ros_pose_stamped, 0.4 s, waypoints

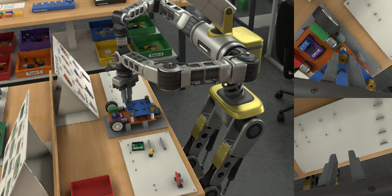R 378 -342 151, 0 0 -100, -19 -98 0, 23. L 442 -65 90, 0 0 -100, -88 -47 0, 18. Base. Camera 769 1293 948, -25 -81 -53, -95 32 -5
right_pose: {position: {x: 0.3779, y: -0.3422, z: 0.1512}, orientation: {x: 0.996, y: -0.093, z: 0.002, w: 0.001}}
right_gripper: {position: 0.0228}
left_pose: {position: {x: 0.4420, y: -0.0645, z: 0.0898}, orientation: {x: 0.858, y: -0.514, z: 0.000, w: 0.000}}
left_gripper: {position: 0.0180}
base: {forward: 0.0000, left: 0.0000, turn_left: 0.000}

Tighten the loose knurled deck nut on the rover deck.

right_pose: {position: {x: 0.3779, y: -0.3422, z: 0.1512}, orientation: {x: 0.996, y: -0.093, z: 0.001, w: 0.001}}
left_pose: {position: {x: 0.4420, y: -0.0645, z: 0.0898}, orientation: {x: 0.542, y: -0.840, z: 0.000, w: 0.000}}
left_gripper: {position: 0.0120}
base: {forward: -0.0001, left: -0.0001, turn_left: -0.001}
